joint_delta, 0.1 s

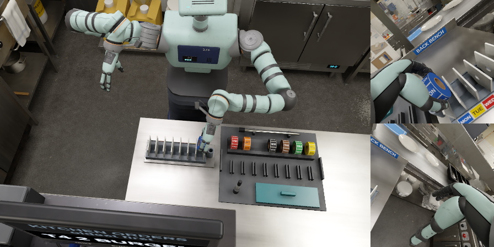R joints 131 95 -75 118 -131 131 -157, 396 -301 363, 0 0 -100, 92 -39 0, 81, tips 13 -10 103, 18 89 104, 3 90 105. L joints 82 47 -56 113 86 -101 113, 516 40 129, 0 -22 -98, -100 2 0, 52, tips 13 -8 104, 19 -72 105, 5 -73 105. Torso joints 232. Base. Camera 1071 10 1249, -50 -4 -87, -8 100 0

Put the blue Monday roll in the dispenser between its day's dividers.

L497502499501497501497486t501482498i499510500m501510499 B500500500
